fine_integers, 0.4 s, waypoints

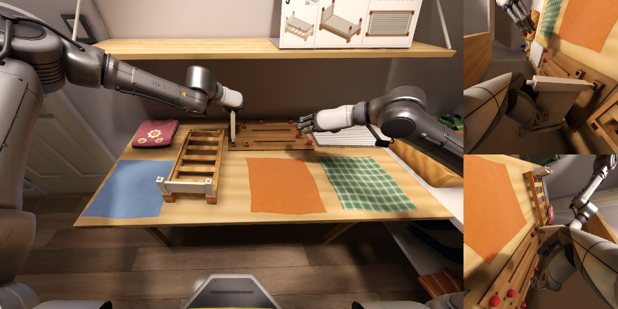R 601 -294 931, 66 1 -75, -1 100 0, 49, tips 13 18 134, 25 84 135, 7 84 135, -11 84 131. L 750 -9 921, 62 -2 -78, 3 100 0, 2, tips 16 -36 134, 25 -55 136, 5 -55 135, -11 -54 131. Base. Head 0 45. Camera 137 -1 1276, 70 0 -71, 0 -100 0
60145,-29412,93061,-154,24146,64,4911,1328,1839,13414,2501,8354,13541,682,8385,13537,-1106,8386,13100,75039,-902,92102,425,24668,-125,186,1623,-3648,13422,2545,-5458,13587,528,-5451,13473,-1101,-5391,13134,0,0,0,14,7856

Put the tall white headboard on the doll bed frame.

60136,-29376,93162,-267,24135,78,4807,1341,1818,13415,2494,8216,13542,677,8305,13531,-1105,8402,13102,74897,-716,92758,-1265,24676,626,0,1823,-7148,11822,1908,-3217,12486,536,-4491,12955,-1159,-5002,12950,-1,2,3,82,7848
